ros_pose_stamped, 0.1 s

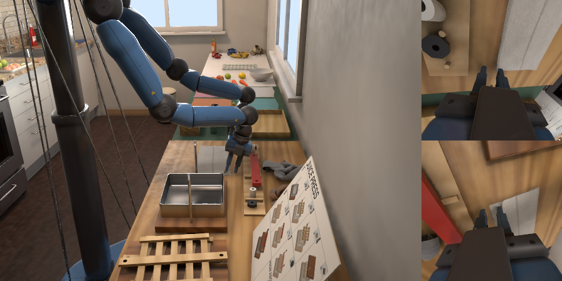R 479 -139 27, -27 5 -96, -94 20 27, 24. L 532 114 28, -27 4 -96, -94 20 28, 24. Base. Camera 232 -1426 709, 12 91 -40, 99 -14 -3
right_pose: {position: {x: 0.4792, y: -0.1392, z: 0.0271}, orientation: {x: 0.625, y: -0.769, z: -0.105, w: 0.089}}
right_gripper: {position: 0.0244}
left_pose: {position: {x: 0.5323, y: 0.1136, z: 0.0277}, orientation: {x: 0.625, y: -0.768, z: -0.104, w: 0.094}}
left_gripper: {position: 0.0242}
base: {forward: 0.0000, left: 0.0000, turn_left: 0.000}

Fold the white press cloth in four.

right_pose: {position: {x: 0.4793, y: -0.1395, z: 0.0404}, orientation: {x: 0.633, y: -0.765, z: -0.089, w: 0.075}}
left_pose: {position: {x: 0.5323, y: 0.1136, z: 0.0414}, orientation: {x: 0.638, y: -0.759, z: -0.098, w: 0.085}}
base: {forward: 0.0002, left: -0.0001, turn_left: 0.000}
